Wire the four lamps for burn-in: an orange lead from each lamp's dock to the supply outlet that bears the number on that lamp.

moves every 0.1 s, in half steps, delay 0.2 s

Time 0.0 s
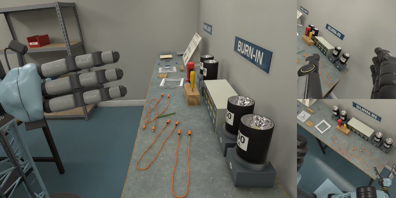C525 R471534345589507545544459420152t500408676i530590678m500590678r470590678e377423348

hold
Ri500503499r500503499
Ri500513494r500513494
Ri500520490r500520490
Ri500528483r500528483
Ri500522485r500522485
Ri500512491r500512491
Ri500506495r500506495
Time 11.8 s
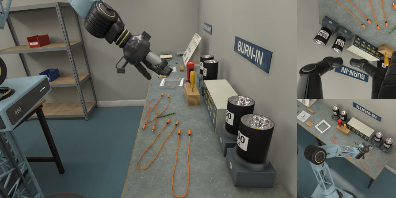C525 R510555417570571506468525591017t500479658i530625656m500519660r470625656e390426454

B509501573
B509501576
B510501578
B510501579
B510501580
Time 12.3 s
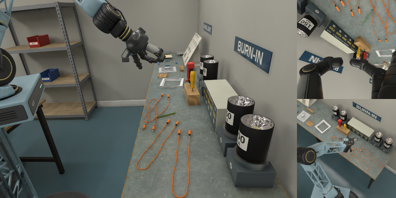C525 R504555465566571525444525579017t500479658i530625656m500519660r470625656e379426467

B510501581
B510501580
B510501579
R500500500 B510501578
B510501577
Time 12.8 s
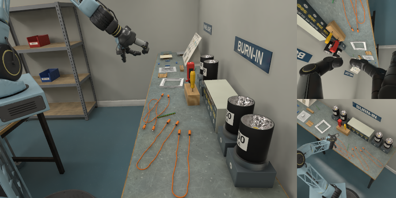C525 R483555514556571543423525559017t500479658i530625656m500519660r470625656e363426478

B509501574
B509501571
B509501567
B508501563
B507501559
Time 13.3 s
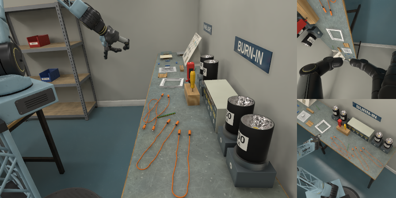C525 R451555551542571557410525535017t500479658i530625656m500519660r470625656e345426484

R501498498 B507501555
B506500550
R503500499 B505500544
B505500538
B504500532
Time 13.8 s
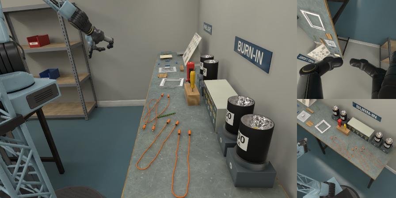C525 R422555573529571564404525516017t500479658i530625656m500519660r470625656e331426485

B503500526
R501500498 B502500520
B501500514
R503500499
B502500497
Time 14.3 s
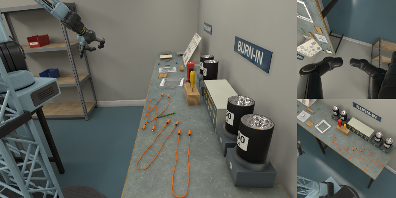C525 R406555580522571567403525506017t500479658i530625656m500519660r470625656e324426484

B507500486
B513500472
R504502501 B518500459
B523499447
B527499438
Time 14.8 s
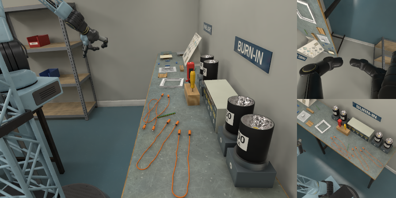C525 R415555581526571566404525511017t500479658i530625656m500519660r470625656e327426488

R504500501 B530498433
B532498429
R503500499 B533498428
B532498429
B531498433
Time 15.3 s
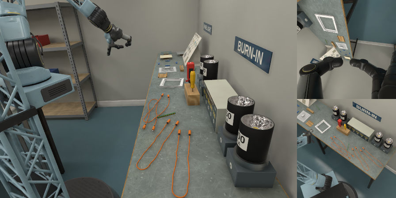C525 R459555576540571558409525533017t500479658i530625656m500519660r470625656e350426505

B528498440
B523499449
B518499460
R496498499e491504506 B513499472
B507500486
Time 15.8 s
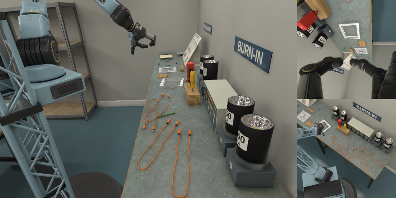C525 R498555561552571548418525552017t500479658i530625656m500519660r470625656e377426517

R495500504
hold
hold
R503500499
hold
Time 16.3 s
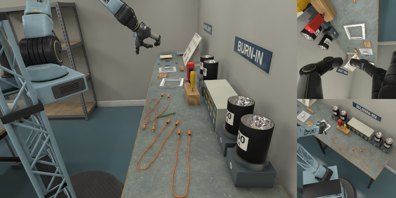C525 R503555558554571546420525555017t500479658i530625656m500519660r470625656e383426520

hold
hold
hold
R500508493498502503500
R498518484497504508500
R499534473495506511500
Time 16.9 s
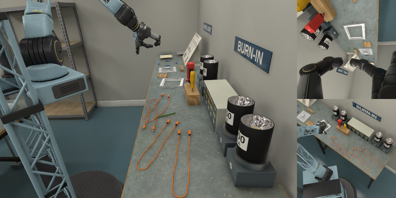C525 R503555559554571546420525555017t500479658i530625656m500519660r470625656e382426520

R498550460493508517500
R495566449490512522500e552504501
R496574440488514528500e559510508
R497578436487514530500e564520519
R497580436489514531500e565530529
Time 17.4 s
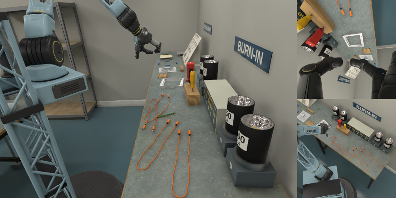C525 R503566550547579538422518560017t500479658i530625656m500519660r470625656e391426520

R495582435489514531500e565540540
R495582435492514531500e567548547
R496580437493514529500e571556549
R496578440493514529500e572560547
R497568450493510524500
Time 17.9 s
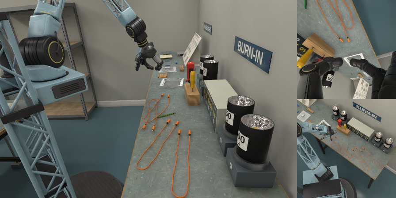C525 R501585534530592526427505568017t500479658i530625656m500519660r470625656e408435529

R498556463496508517500
R500536478498504511500
R499522490498502506500
R499510497
hold
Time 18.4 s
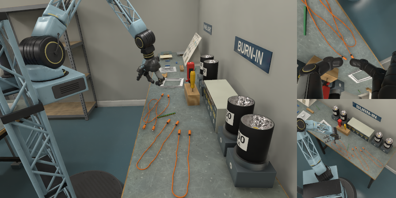C525 R500604521512597519434493575017t500479658i530625656m500519660r470625656e424448537

hold
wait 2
R499506504t500498500m500502500
R499516512
R502528523
R502540533
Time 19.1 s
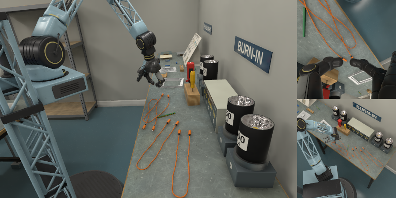C525 R500606521511598519435493575017t500478658i530625656m500519660r470625656e425450538

R503556543
R504564548
R506564545e512556539
R505558539
R506546530
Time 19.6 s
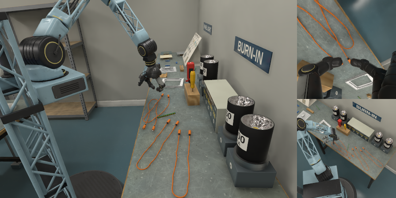C525 R501618530511598518435493575020t500477658i530625656m500520660r470625656e428460545

R507536519
R507522512
R504512505
R503504502
hold
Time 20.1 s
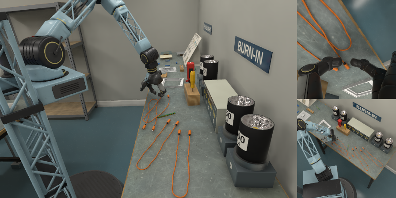C525 R502630537511598518435493575020t500477658i530625656m500520660r470625656e431470552

hold
hold
hold
R504502501
R508504503
R508504503
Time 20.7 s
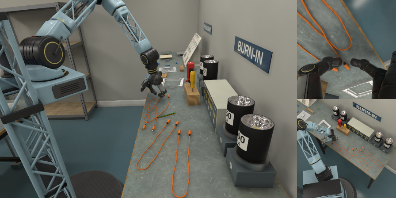C525 R503631538511598519435493575020t500477658i530625656m500520660r470625656e432471552

R508504503
R508504503
R509504504
R509504504
R509504504
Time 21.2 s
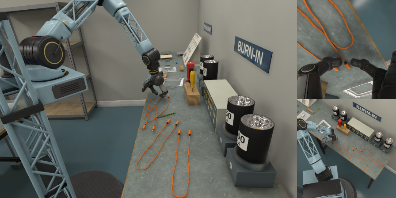C525 R505632538511598519435493575020t500477658i530625656m500520660r470625656e433472552

R508506503
R505506503
R503508502
R503508502
R502508501
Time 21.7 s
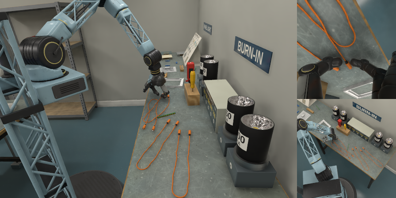C525 R507634539511598519435493575020t500477658i530625656m500520660r470625656e435474552

R502508501
R500508500
R500508500
R500500500
hold
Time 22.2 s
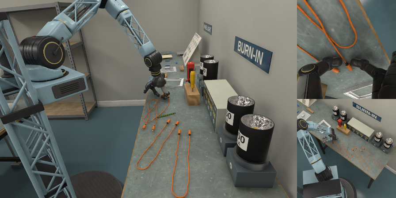C525 R508636540511598519435493575020t500477658i530625656m500520660r470625656e436476553

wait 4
Rt500501500
R500498500t500505500m500496500
Rt500506500m500495500
R502500501m500495500
R502502501t500504500m500495500
R502502501t500503500m500495500
